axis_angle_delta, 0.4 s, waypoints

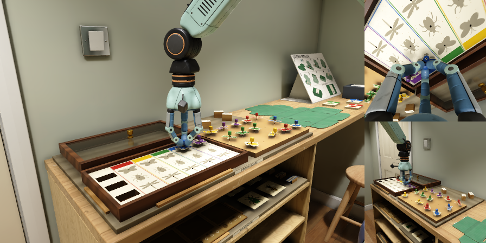R 454 142 61, 2 0 -100, 95 30 2, 5, tips 0 -10 146, 9 6 146, -9 5 146. Base. Camera -35 561 291, 74 -62 -27, -65 -76 -3

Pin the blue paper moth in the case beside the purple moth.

position: 0.0 0.0 0.0; rotation: -0.28 -0.96 -0.01 0.1; gripper: 1.2; thumb: 0.0 -0.4 0.0; index: 0.3 0.2 0.0; middle: -0.3 0.1 0.0
